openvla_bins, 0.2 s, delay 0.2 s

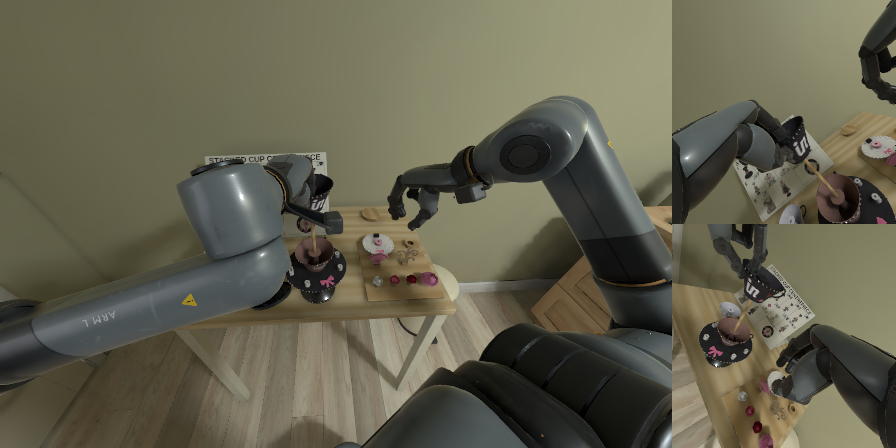R 137 -12 439, -7 71 70, -57 -61 56, 19, tips 17 29 123, 25 65 125, 6 65 125, -13 40 66. L -57 -46 418, 5 35 93, -8 93 -35, 0, tips 16 -41 123, 24 -54 124, 6 -55 124, -14 -43 56. Base. Head -34 39. Camera 1305, 0 -78 -62

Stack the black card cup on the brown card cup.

128 128 128 128 128 128 51 128 128 128 128 128 128 128 128 128 128 128 128 128 130 129 128 128 128 0 128 128 128 128 128 128 128 128 128 128 128 128 128 128 128 128 128
